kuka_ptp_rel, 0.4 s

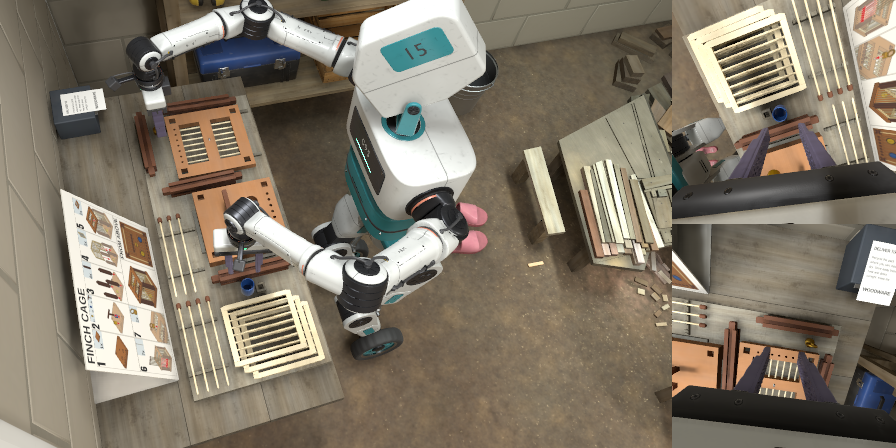R joints 102 38 -97 60 -82 95 -159, 587 -327 1008, 0 0 -100, 1 -100 0, 50. L joints 118 26 -119 95 -65 74 -43, 473 122 978, 0 0 -100, 98 -20 0, 54. Torso joints 363. Base. Camera 612 706 2328, -26 -41 -87, -94 32 12

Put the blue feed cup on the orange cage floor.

R: PTP_REL {A1 0.02, A2 -0.01, A3 0.00, A4 0.05, A5 -0.01, A6 0.01, A7 0.06}
L: PTP_REL {A1 -1.24, A2 3.08, A3 -1.46, A4 2.28, A5 -2.94, A6 -2.04, A7 -1.89}
